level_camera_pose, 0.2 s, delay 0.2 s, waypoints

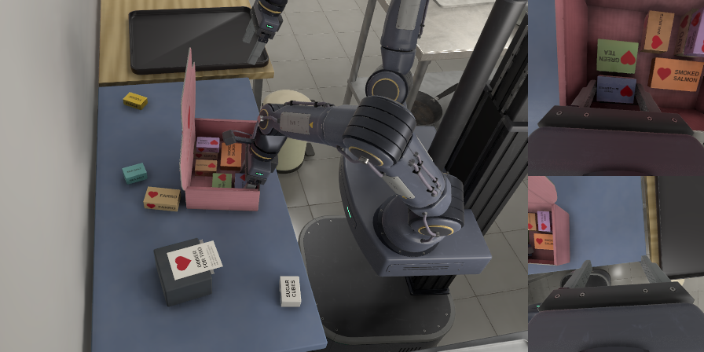R 16 752 1141, -34 94 -6, -16 0 99, 91. L 16 905 788, -30 96 -1, -2 0 100, 71. Base. Camera 926, 5 74 67, 100 -7 0
R504688535466594494484500599091 L504726447470596499498500600071 B500500500

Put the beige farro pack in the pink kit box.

L504723447471596499497500600071
